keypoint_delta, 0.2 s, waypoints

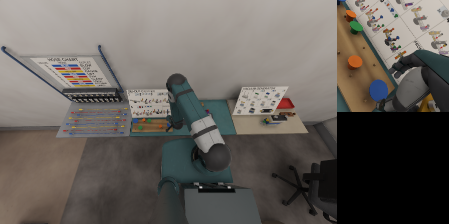R 11 965 398, 0 100 0, -39 0 92, 60, tips 15 9 124, 24 84 126, 6 84 125. Head 0 62. Camera 1037, 0 88 47, 100 0 0

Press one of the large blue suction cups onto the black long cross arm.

R500500500498500504502500496t500500500i500500500m500500500
